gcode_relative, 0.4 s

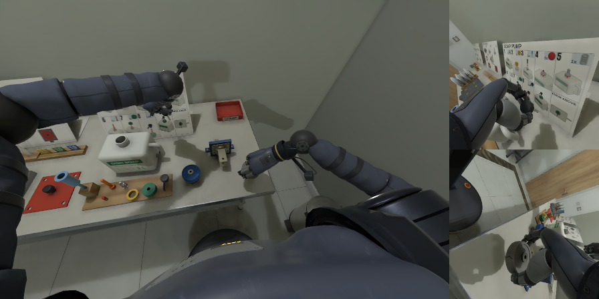R 359 -199 882, 41 10 -91, -25 97 0, 69, tips 15 4 124, 24 89 125, 6 88 125, -9 41 58, -21 39 53. L 649 86 1002, 23 -5 -97, -58 -81 -10, 24, tips 15 -27 124, 24 -66 125, 6 -65 125, -10 -43 56, -22 -41 51. Base. Head -16 55. Camera 120 -20 1416, 55 -16 -82, -27 -96 0

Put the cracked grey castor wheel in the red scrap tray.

T1 G91 G1 X0.1 Y0.0 Z11.2 A0.0 B0.0 C1.3 S54.5
T1 M100 (ring) -0.4 0.8 -1.1
T1 M100 (little) -0.4 1.0 -1.2
T2 G91 G1 X0.0 Y0.0 Z0.0 A0.0 B0.0 C0.0 S8.7
